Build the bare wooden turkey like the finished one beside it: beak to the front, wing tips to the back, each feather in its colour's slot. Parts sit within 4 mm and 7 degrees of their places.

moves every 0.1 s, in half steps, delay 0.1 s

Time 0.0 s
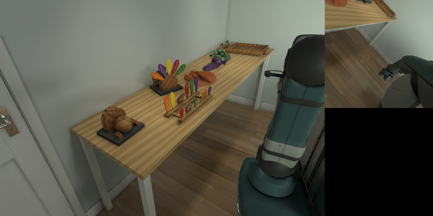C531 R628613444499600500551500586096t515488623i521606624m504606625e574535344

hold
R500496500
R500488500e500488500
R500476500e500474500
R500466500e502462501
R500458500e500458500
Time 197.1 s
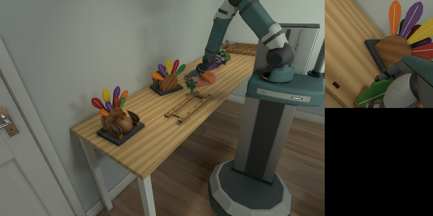C531 R542643550504600507422499562013t515533625i524562625m507561625e589509508

Rt500505500i500496500m500495500
Rt500505500i500496500m500495500
Rt500505500i500495500m500495500
Rt500505500i500495500m500495500
Rt500500499i500497500m499500500
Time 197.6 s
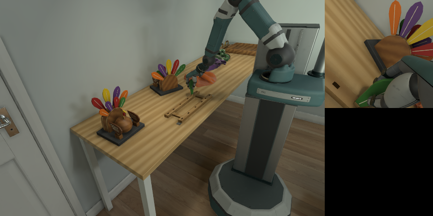C531 R542643550504600507422499562003t515538625i524556626m507555626e589509508

Rt500506498i499499499m499498499
Rt501510496i499498498m499497497
Rt501512496i499497498m500495497
Rt501510497
hold
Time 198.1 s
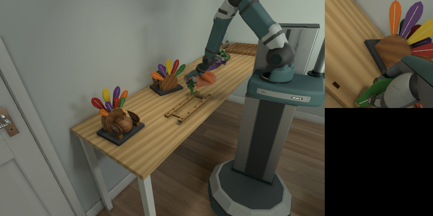C531 R542643550505600507422499562002t515539624i524556625m506556625e589509508

hold
R498478501
R496454500500498500500
R482440497506490499500
R464436491513480499500
R443436483521468499500
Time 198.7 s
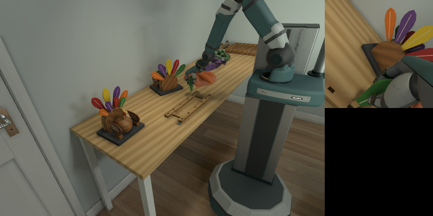C531 R539633550504599510418497558002t515539624i524557625m507556625e594503501

R427438476527458498500
R418438468531454497500
R412438460534452498500
R408438453535452500500
R410438447538452500500
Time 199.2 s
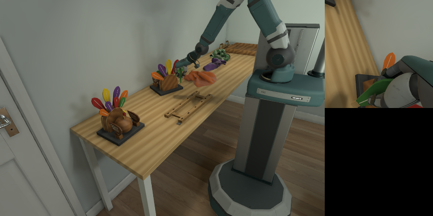C531 R519616544497593538402489519002t515539624i524557625m507556625e594499491

R412438444538452500500
R413440438539454502500
R416440434537458503500
R421442431535460504500
R430446430534464505500
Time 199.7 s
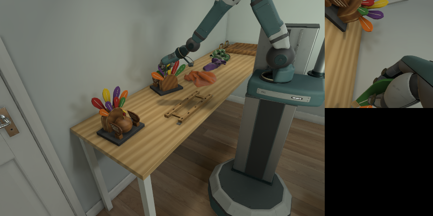C531 R495598530475574562404489473002t515539624i524557625m507556625e592497483

R439452434532468506500
R449458442527472507500
R459466452522478505500
R477480470513488502500
hold
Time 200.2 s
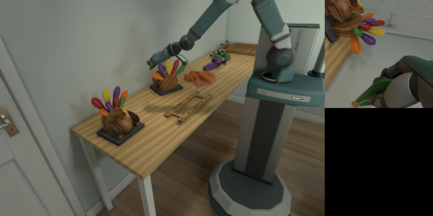C531 R481587516455556570414496448002t515539624i524557625m507556625e592497478

hold
hold
hold
hold
B504500501
B512500502
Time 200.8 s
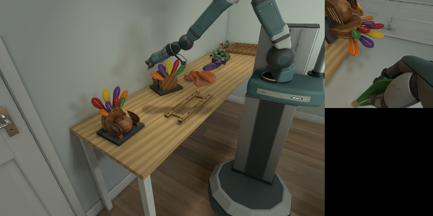C531 R480586515455556570415496448002t515539624i524557625m507556625e591497477

B520500503
B528500503
B536500504
B543500505
B550500507
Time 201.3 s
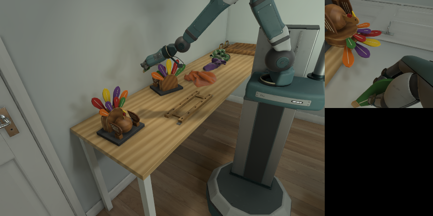C531 R472586500453556569416496446002t515539624i524557625m507556625e582497463

B556500509
B561500510
B565501511
B567501511
B570501510
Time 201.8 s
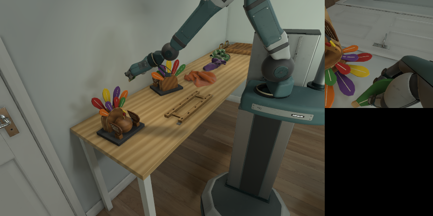C531 R454586467451556567418496443002t515539624i524557625m507556625e565497433

B571500510
B571501511
B571501512
B570501511
B566500509
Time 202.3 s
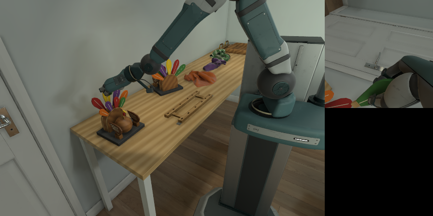C531 R435586427448556565420496440002t515539624i524557625m507556625e547497397

B562500509
B558500510
B552501510
B545500508
B539500505
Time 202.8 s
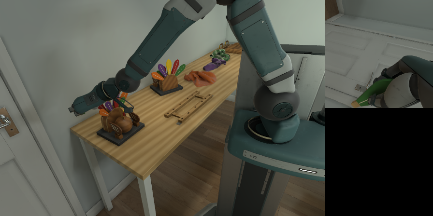C531 R419586393446556563422496437002t515539624i524557625m507556625e534497369

R501498502 B532500504
B524500505
B515500503
B507500502
B504500498
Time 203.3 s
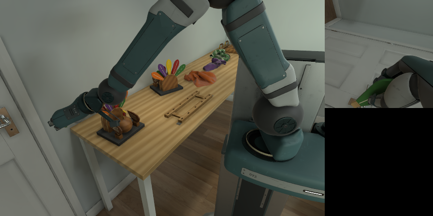C531 R414586379445556563423496436002t515539624i524557625m507556625e529497358

Rt500509497 B508500492
B515500483
B522500475
B528499468
R501500502 B534499461
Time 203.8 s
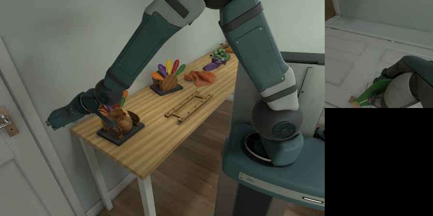C531 R411586381449556565420496440002t515539624i524557625m507556625e525497354

B541498456
B547498450
R497502499 B551498445
B556497439
B560496434
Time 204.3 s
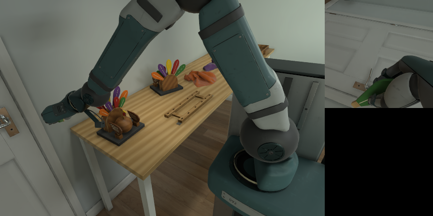C531 R405586391462556574410496456002t515539624i524557625m507556625e510497342

B564496430
B567496429
B569495425
R500500503 B571495422
B573494422
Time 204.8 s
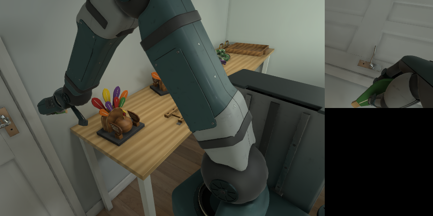C531 R398586408486556582401496485002t515539624i524556625m507556625e486497330

B573494422
B573494422
B572495424
B572495425
B569495426
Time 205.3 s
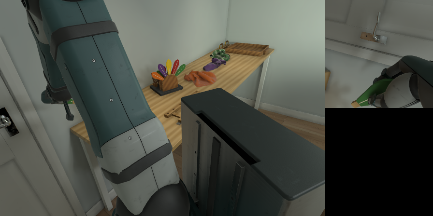C531 R396586426510556583401496515002t515539624i524556625m507556625e457497326

B567495427
B564495431
B561496436
R498500500 B556496442
B551496445
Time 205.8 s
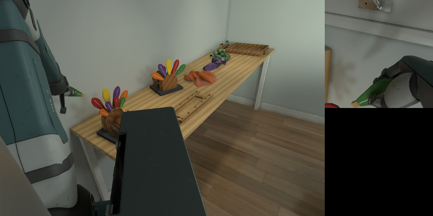C531 R398586439529556578407496537002t515539624i524557625m507556625e432497329

B546497451
B540497459
B535498465
B528498472
R500500500 B522499480
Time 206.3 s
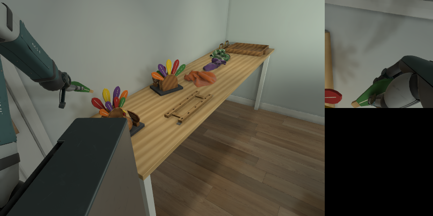C531 R402586449542556572415496553002t515539624i524556625m507556625e418497334

B515499486
R500498498 B508499492
hold
hold
hold
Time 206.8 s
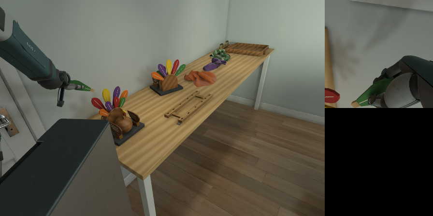C531 R402586451544556570417496556002t515539624i524556625m507556625e414497335

hold
hold
R500500500
hold
hold
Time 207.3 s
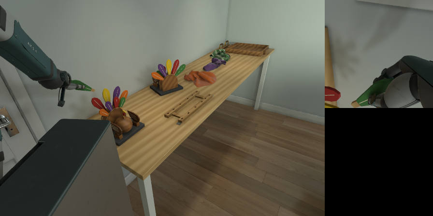C531 R402586451545556570417496556002t515539624i524556625m507556625e415497335

hold
R481506478500496500500 B500500500
R460516456498492502500
R449528442496490502500
R448546438496490500500
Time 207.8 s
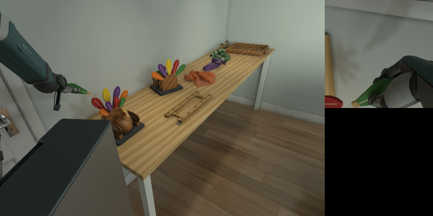C531 R395590444541557571415496552002t515539624i524556625m507556625e413496332

R467578460498492500500
R491604489498496498500
R517606522500502496500
R536590544502506496500
R542568549502508496500
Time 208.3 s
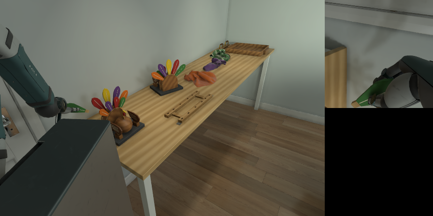C531 R395613443541557572414498551002t515539624i524556625m507556625e410506347

R539554544502506496500
R530538535502506498500
R521528526500504498500
R514514514
hold
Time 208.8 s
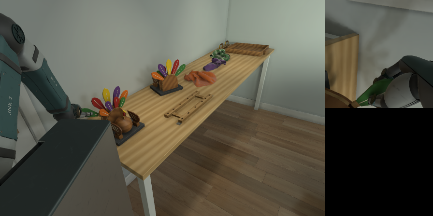C531 R403623452546555570416500555002t515539624i524556625m507556625e411515357

R500498500
hold
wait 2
R502504504
R505508509502500498500
R507510511
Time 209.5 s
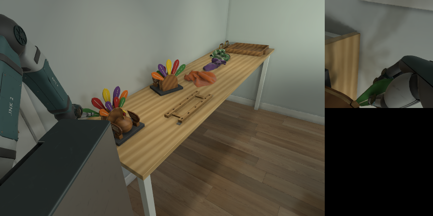C531 R403624453546555570416500555002t515539624i524556625m507556625e411516358

R505510509
R503506506
hold
hold
hold
R504504503500502500500
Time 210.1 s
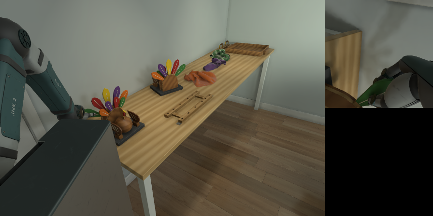C531 R404625454546554570416501555002t515539624i524556625m507556625e411517359

R507510509
R507512511
R507510509502502500500
R505504505
hold
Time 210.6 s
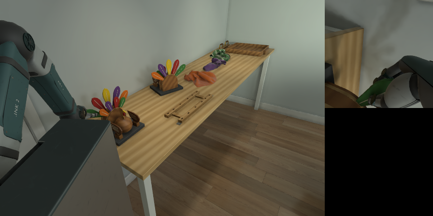C531 R406627456547554570417500556002t515539624i524556625m507555625e412519361

hold
hold
Rt500504498i500498499m500498499
Rt500501500i500499500m500499500
Rt500498500i500502500m500502500
Rt500496500i500505500m500504500
